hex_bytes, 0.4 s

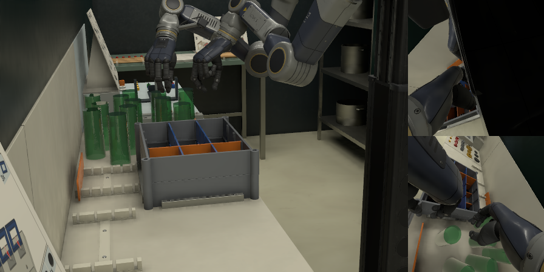R -113 283 1510, 0 100 1, -26 1 -96, 15, tips 15 32 124, 23 62 125, 6 62 125, -10 40 66, -22 39 59. L 5 283 1501, 5 100 2, 96 -5 26, 15, tips 15 -32 125, 24 -62 126, 7 -62 126, -10 -40 66, -22 -39 60. Base. Camera 475, -1 27 96, 100 3 0

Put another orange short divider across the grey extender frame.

7E37C68107F1807800D9980080080080080080080080080080080080080080080084080480E8007F8800D8F80080080080080080080080080080080080080080080081A453801
